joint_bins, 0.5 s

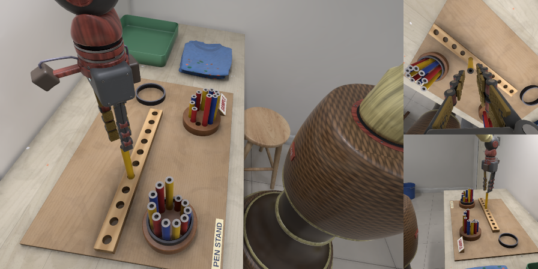R joints -22 27 19 84 0 50 155, 622 237 180, -1 0 -100, 73 -68 0, 26. Torso joints 244. Camera 435 506 553, 7 -65 -75, -97 -23 10

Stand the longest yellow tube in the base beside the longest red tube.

127 131 130 127 128 124 129 50 128
